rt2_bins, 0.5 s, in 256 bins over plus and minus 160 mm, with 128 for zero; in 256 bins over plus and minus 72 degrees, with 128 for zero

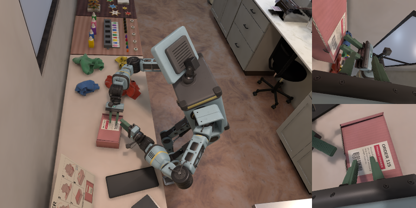R 560 13 94, 15 56 -82, 96 -27 0, 30. L 514 71 150, 60 -80 6, 3 10 99, 40. Base. Camera 673 952 1382, -25 -61 -75, -97 23 13

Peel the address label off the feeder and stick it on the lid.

0 127 129 111 128 128 128 186 128 128 128 128 128 128 162 128 128 128
